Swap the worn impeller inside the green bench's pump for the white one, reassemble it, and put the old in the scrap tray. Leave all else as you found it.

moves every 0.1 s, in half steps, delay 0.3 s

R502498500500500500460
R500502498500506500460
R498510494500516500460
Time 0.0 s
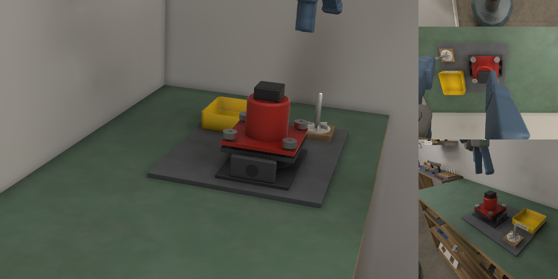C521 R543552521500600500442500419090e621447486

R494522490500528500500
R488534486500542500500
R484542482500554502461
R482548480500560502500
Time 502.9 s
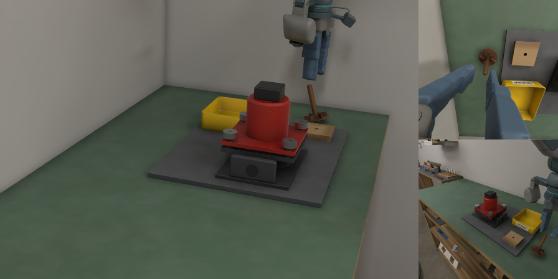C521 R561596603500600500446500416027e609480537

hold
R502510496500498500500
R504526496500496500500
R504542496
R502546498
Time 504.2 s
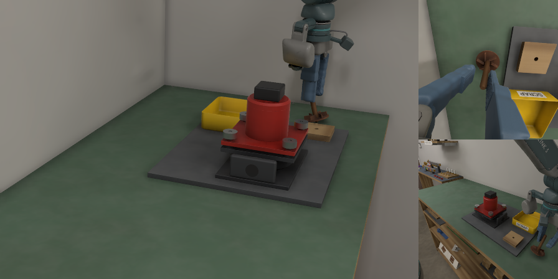C521 R562609603500600500448500415027e607486540

hold
hold
hold
hold
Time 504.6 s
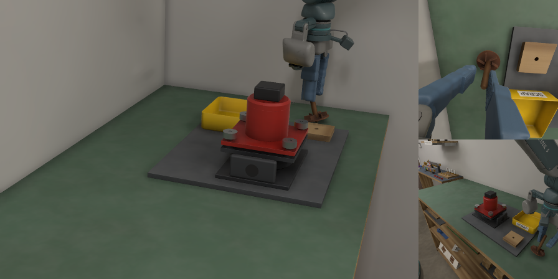C521 R562609603500600500448500415018e607487541

hold
R502492496
R502486496
R500480498
R500482498
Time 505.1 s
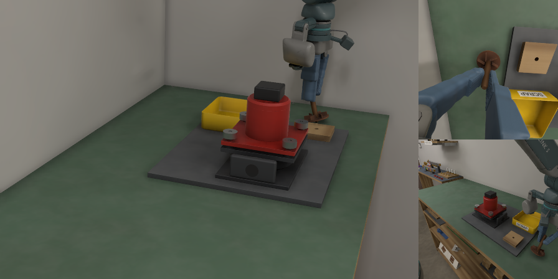C521 R562609603500600500448500415010e607487541

R500488498
hold
hold
hold
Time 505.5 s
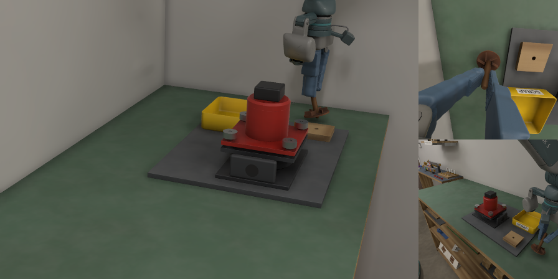C521 R562606603500600500448500415010e607485540

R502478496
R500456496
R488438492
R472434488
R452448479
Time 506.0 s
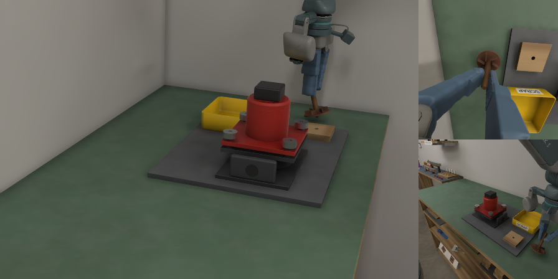C521 R562604603500600500448500415010e608484539

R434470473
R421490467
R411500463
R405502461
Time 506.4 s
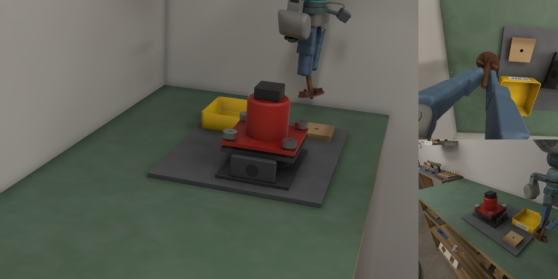C521 R556592601500600500448500415012e607480535

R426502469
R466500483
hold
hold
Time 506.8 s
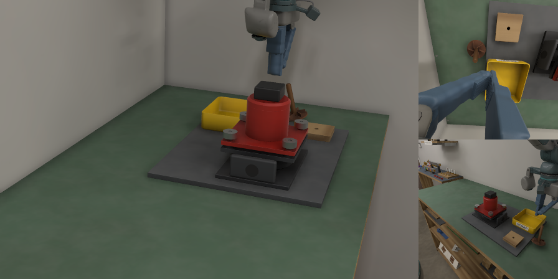C521 R538592594501600500448500415000e597486532

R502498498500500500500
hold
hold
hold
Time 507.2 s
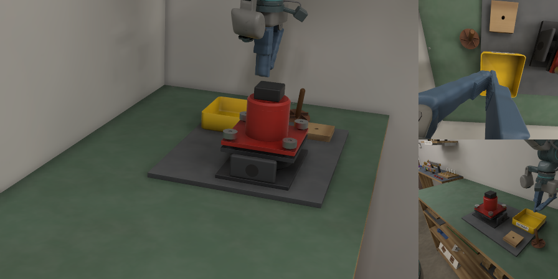C521 R533592592500600500448500415000e595487531

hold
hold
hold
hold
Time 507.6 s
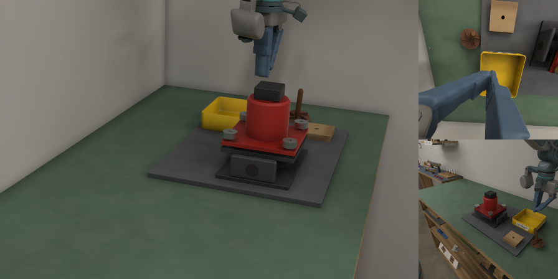C521 R533592592501600500448500415000e595488531

hold
R504498498500490500527
R510498498500478500500
R518498500500462500500
R524500500500450500500
R526500502500442500500
R528500502500438500500
